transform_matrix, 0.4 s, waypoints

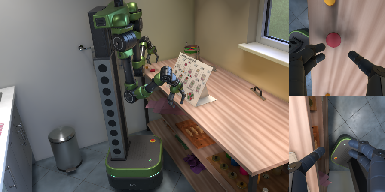R 395 -337 901, -1 -1 -100, -83 -56 1, 48, tips 0 -33 146, 12 32 146, -12 32 147. L 174 534 868, 1 -1 -100, 87 49 0, 47, tips 0 33 145, 12 -32 147, -12 -32 147. Base. Camera 419 -1885 1762, -13 88 -45, 99 10 -9
right matrix: 0.557 -0.831 -0.007 0.395 -0.831 -0.557 -0.005 -0.337 0.001 0.009 -1.000 0.901; gripper: 0.048; thumb: 0.000 -0.033 0.146; index: 0.012 0.032 0.146; middle: -0.012 0.032 0.147
left matrix: -0.494 0.870 0.009 0.174 0.870 0.494 -0.008 0.534 -0.011 0.004 -1.000 0.868; gripper: 0.047; thumb: 0.000 0.033 0.145; index: 0.012 -0.032 0.147; middle: -0.012 -0.032 0.147
base: 0.000 0.000 0.000

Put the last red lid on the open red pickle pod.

right matrix: 0.557 -0.831 -0.007 0.395 -0.831 -0.557 -0.007 -0.337 0.002 0.010 -1.000 0.901; gripper: 0.049; thumb: 0.000 -0.034 0.146; index: 0.012 0.032 0.147
left matrix: -0.518 0.855 0.001 0.163 0.855 0.518 -0.008 0.529 -0.007 -0.003 -1.000 0.857; gripper: 0.048; index: 0.012 -0.031 0.147; middle: -0.012 -0.031 0.147
